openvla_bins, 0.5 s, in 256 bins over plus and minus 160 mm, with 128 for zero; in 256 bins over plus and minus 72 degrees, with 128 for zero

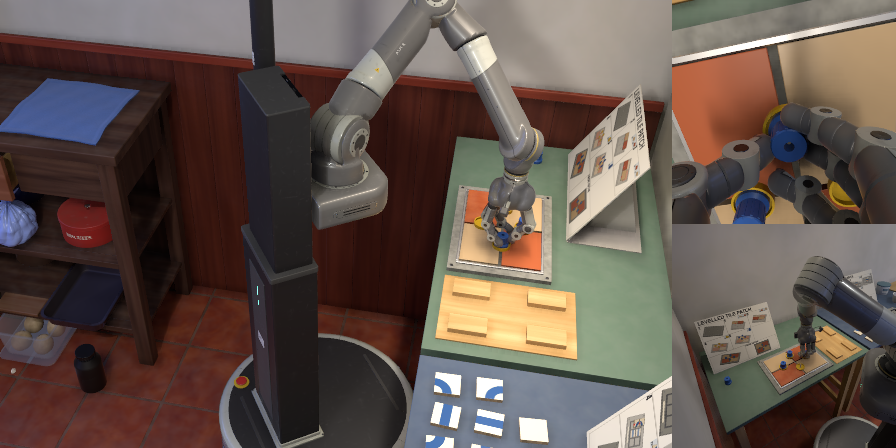R 435 25 2098, 0 77 63, -90 -28 33, 19, tips 0 -19 174, 30 6 176, 0 24 178, -30 -2 172. Base. Camera 1390, 1 -78 -63

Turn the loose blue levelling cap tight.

128 127 128 128 128 128 49 128 107 135 128 140 132 128 148 134 128 133 129 128 128 128
